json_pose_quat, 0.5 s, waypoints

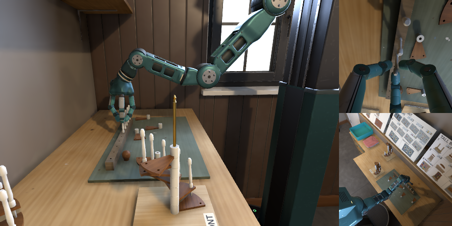R 637 34 97, 4 12 -99, -94 34 0, 15, tips 0 -16 153, 14 8 152, -14 8 153. Base. Camera 473 779 337, -3 -96 -28, -100 3 -1
{"arm": {"position": [0.637, 0.034, 0.097], "rotation": [0.051, -0.572, 0.818, 0.036], "gripper": 0.015, "thumb": [0.000, -0.016, 0.153], "index": [0.014, 0.008, 0.152], "middle": [-0.014, 0.008, 0.153]}, "base": [0.000, 0.000, 0.000]}

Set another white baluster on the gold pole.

{"arm": {"rotation": [0.054, -0.573, 0.817, 0.036], "gripper": 0.000, "thumb": [0.000, -0.006, 0.153], "index": [0.007, 0.003, 0.153], "middle": [-0.005, 0.003, 0.153]}}
